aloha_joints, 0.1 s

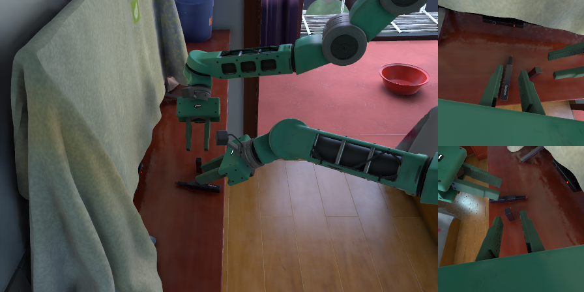R joints 20 0 25 55 93 -114 -66, 471 -198 49, 15 83 -54, 98 -18 0, 34. L joints -43 -9 14 79 138 40 29, 471 -110 44, 76 -31 -57, -38 -93 0, 31. Torso joints 358. Base. Camera 494 571 664, -8 -78 -62, -99 13 -4
[-0.758, -0.164, 0.245, 1.387, 2.406, 0.704, 0.503, 0.30, 0.356, -0.009, 0.439, 0.968, 1.630, -1.988, -1.153, 0.33, 0.358, 0.000, 0.000, 0.000]

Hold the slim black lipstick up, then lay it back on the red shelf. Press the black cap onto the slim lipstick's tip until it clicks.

[-0.749, -0.139, 0.223, 1.347, 2.412, 0.659, 0.536, 0.30, 0.322, -0.037, 0.421, 0.993, 1.587, -1.890, -1.198, 0.33, 0.358, 0.000, 0.000, 0.000]
